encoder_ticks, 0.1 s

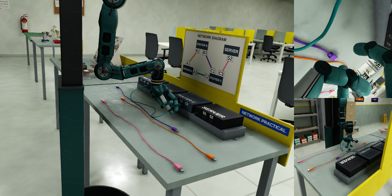R joints 16 -12 119 0 -105 35, 356 -139 927, 42 -51 -75, 47 -59 66, 39, tips 0 29 106, 24 14 152, -24 14 153. Torso joints 812. Base. Camera -152 -1222 1369, 31 90 -30, 95 -31 7
2235,1908,3403,2043,848,2443,39,0,29,106,24,14,152,-24,14,153,812,0,0,2048

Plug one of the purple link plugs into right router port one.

2249,1918,3381,2034,861,2534,39,0,30,106,24,14,153,-24,13,153,812,0,0,2048
